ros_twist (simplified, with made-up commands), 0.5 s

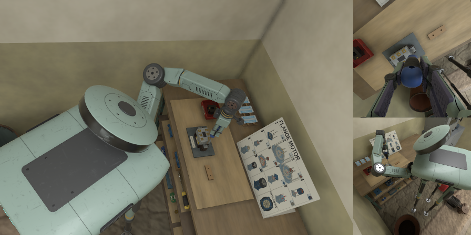R 602 -140 248, 0 0 -100, -89 -45 0, 31. Base. Camera -134 -335 1341, 48 27 -83, 71 -67 19

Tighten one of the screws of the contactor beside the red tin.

twist: {linear: {x: -0.002, y: 0.008, z: 0.000}, angular: {x: 0.00, y: 0.00, z: 2.23}}
gripper: {position: 0.022}
cmd_vel: {linear: {x: 0.000, y: 0.000}, angular: {z: 0.000}}
